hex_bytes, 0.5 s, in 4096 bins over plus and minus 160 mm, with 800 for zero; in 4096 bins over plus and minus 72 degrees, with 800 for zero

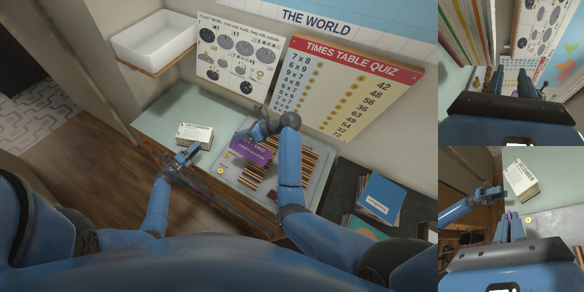R 80 632 440, -74 65 19, 47 30 83, 8. L -101 740 461, 67 -14 73, -2 -99 -16, 32. Base. Camera 858, 0 85 53, 100 0 0

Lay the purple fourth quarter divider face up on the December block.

9DC5A09829698AC8DCFFF50EA656DD5436699B1A9D800800800
